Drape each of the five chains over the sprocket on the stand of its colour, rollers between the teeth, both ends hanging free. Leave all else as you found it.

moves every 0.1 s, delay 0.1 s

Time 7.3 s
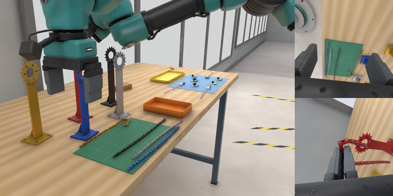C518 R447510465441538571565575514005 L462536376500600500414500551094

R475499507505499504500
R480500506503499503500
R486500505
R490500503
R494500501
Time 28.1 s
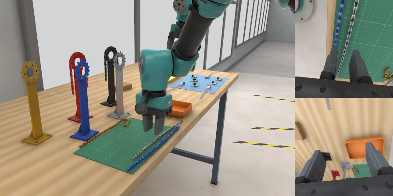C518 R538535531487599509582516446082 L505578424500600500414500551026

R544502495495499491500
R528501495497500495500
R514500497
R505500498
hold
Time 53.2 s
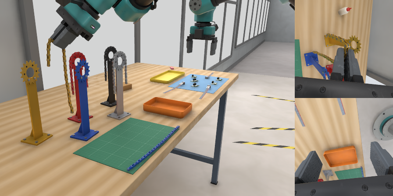C518 R558536529500600500584500446094 L439513419430571490437445554006

L471492522497504511500
L472495522497504510500
L476497522497505509500
L480498520498504508500
L484499516499502505500
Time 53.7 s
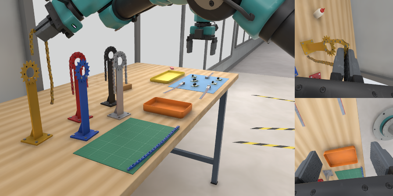C518 R558536529500600500584500446094 L425510431418556492452439563006

L487500513499502503500
L491500510
L495500507
L497500505
L498499502500500501500
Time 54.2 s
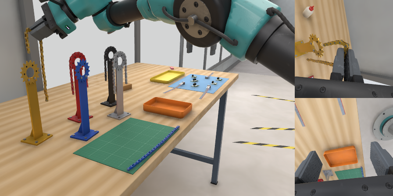C518 R558536529500600500584500446094 L419510437416553494456438564006

hold
L499500500
hold
hold
hold
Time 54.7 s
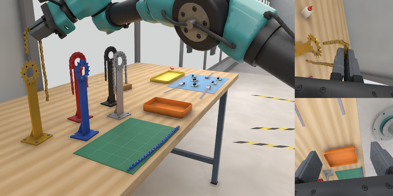C518 R558536529500600500584500446094 L419510438415552494456437564006

hold
hold
hold
hold
hold
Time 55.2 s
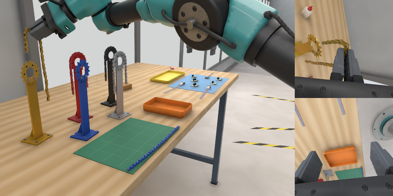C518 R558536529500600500584500446094 L419510438415552494456437564006

hold
hold
hold
hold
hold
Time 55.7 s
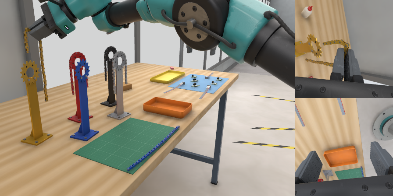C518 R558536529500600500584500446094 L419510438415552494456437564006

hold
hold
hold
hold
hold
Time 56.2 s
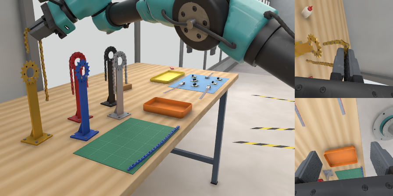C518 R558536529500600500584500446094 L419510438415552494456437564006

hold
hold
hold
hold
hold
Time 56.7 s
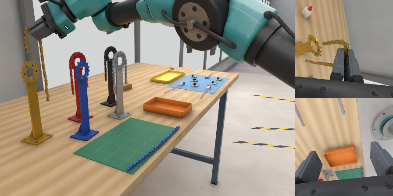C518 R558536529500600500584500446094 L419510438415552494456437564006

hold
hold
hold
hold
hold
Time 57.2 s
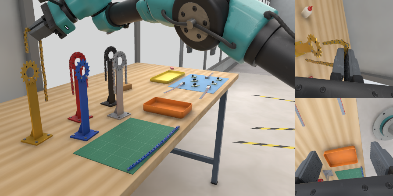C518 R558536529500600500584500446094 L419510438415552494456437564006

hold
hold
hold
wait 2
L499500499500501500500
L498500498
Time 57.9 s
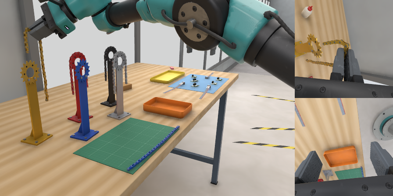C518 R558536529500600500584500446094 L419510438415552494456437565006

L498500498
L498500498
L498500498
L499500498
L499501498
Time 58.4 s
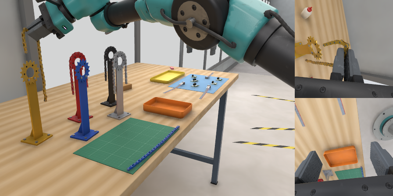C518 R558536529500600500584500446094 L418510437415553494457437565006

L498500496
L497501493
L496500491
L496500490
L496501489
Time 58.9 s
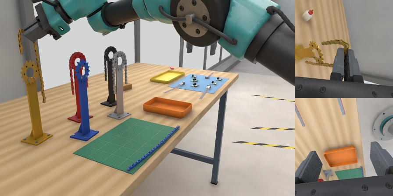C518 R558536529500600500584500446094 L416510433415553494457437565006

L495503486501500500500
L493506484503500498500
L492508482506500497500
L493514481509500496500
L493517480511500496500
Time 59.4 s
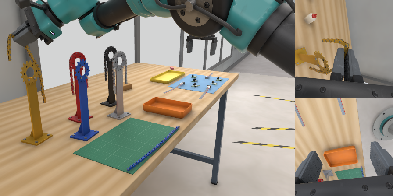C518 R558536529500600500584500446094 L413513425417555498455434561006

L493523483512500495500
L495525487513500495500
L497523492513500495500
L499520496512500495500
L500517500511500495500
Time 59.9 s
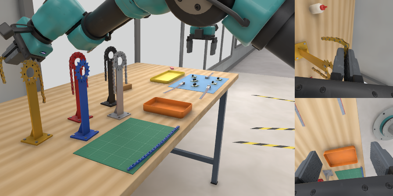C518 R558536529500600500584500446094 L410526418422562512448426544006

L500511501508500496500
L500505500504500498500
hold
L500500500
hold
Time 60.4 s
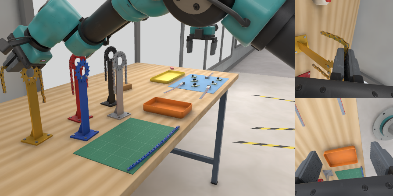C518 R558536529500600500584500446094 L410530418425564518445425536006

hold
hold
hold
hold
L500500500500500500520
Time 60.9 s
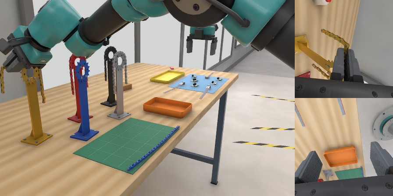C518 R558536529500600500584500446094 L410530418425564518445425536006

hold
hold
hold
L500500499501500500500
L500500498502500497500
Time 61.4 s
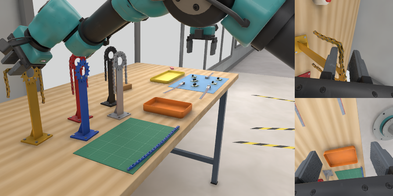C518 R558536529500600500584500446094 L410530418425564518445425536026

L500500495503500493500
L500500494504499489500
L501500493505499488500
L504502495505499489500
L508504495503499492500
